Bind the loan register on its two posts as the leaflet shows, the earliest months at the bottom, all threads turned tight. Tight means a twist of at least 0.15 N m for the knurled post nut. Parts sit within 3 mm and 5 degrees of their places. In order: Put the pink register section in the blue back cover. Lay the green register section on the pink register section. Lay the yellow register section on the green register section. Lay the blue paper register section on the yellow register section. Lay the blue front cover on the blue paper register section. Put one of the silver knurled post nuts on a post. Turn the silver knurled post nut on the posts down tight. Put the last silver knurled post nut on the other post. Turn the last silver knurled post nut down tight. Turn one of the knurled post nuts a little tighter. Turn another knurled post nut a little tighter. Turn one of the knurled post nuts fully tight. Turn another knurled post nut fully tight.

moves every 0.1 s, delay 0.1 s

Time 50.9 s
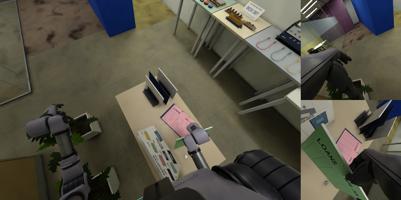C569 R582698261553580472466550580001t516539624i521555625m505553625r488543555l472540551e581633179 L361663293500599515570511430096t515512623i526395624m505394625r484394622l460398603e419641201

R506501497498508497500
R504500498
R502500499499502499500
hold
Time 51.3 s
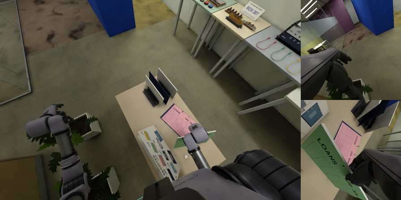C569 R584698259552577463479553582001t516538624i521555625m505553625r488543555l472540551e582634181 L361663293500599515570511430096t515512623i526395624m505394625r484394622l460398603e419641201

hold
hold
B504500495
B515501483
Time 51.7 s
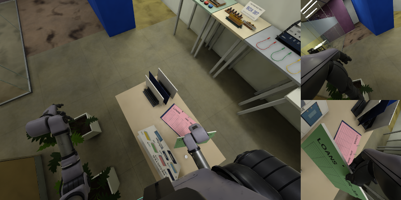C569 R584699259552577463480554582001t516538624i521555625m505553625r488543555l472540551e582634181 L361663293500599515570511430096t515512623i526395624m505394625r484394622l460398603e419641202

B531502466
Rt504536480m500489494 B545503450
B555503438
B558503434
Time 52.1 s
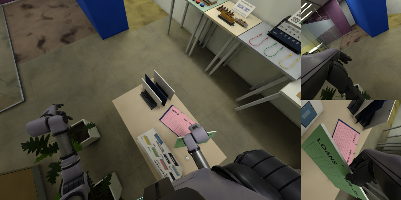C569 R585699258551577462482554582001t516538624i521555625m505553625r488543555l472540551e581635180 L363663298501599515568511428096t515512623i526395624m505394625r484394622l460398603e418641205

R500499501 B556502436
B549502444
B536502459
B520501477
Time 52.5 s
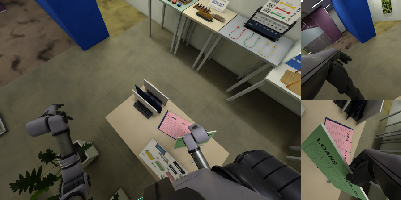C569 R584699261551577461482553583001t516538624i521555625m505553625r488543555l472540551e579635183 L362664301501599515568511427096t515512623i526395624m505394625r484394622l460398603e416642210

B509501489
B512505484
R500499500 B526511467
B541517449
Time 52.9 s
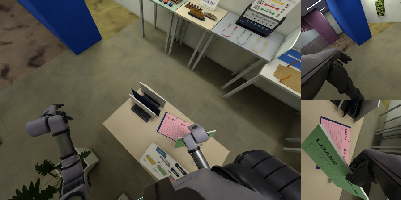C570 R585698254552577462481554582001t516538624i521555625m505553625r488543555l472540551e581634177 L363663292501599515569510428096t515512623i526395624m505394625r484394622l460398603e418640200

Rt504536480i498476487m500490495 B551519438
B554520434
B553519436
B546517445
